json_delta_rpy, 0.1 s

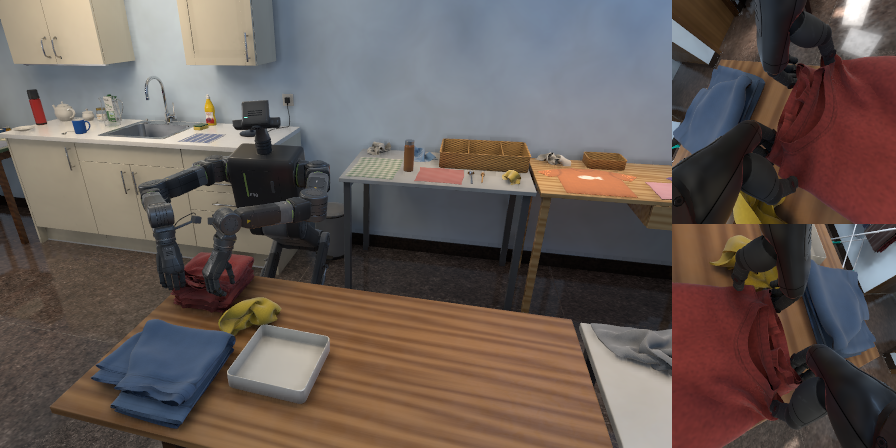R 625 -88 86, -28 -23 -93, 73 58 -36, 30, tips 15 24 124, 21 69 125, 4 68 125, -13 68 122, -28 70 109. L 623 76 86, -28 22 -93, -74 57 36, 30, tips 15 -24 124, 21 -69 125, 4 -69 125, -12 -68 122, -28 -69 110. Base. Camera 1687 714 843, -88 -23 -42, -24 97 -2

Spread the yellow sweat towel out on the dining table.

{"right": {"grip": 0.30}, "left": {"position": {"x": -0.7, "y": -0.9, "z": -0.2}, "grip": 0.30}}
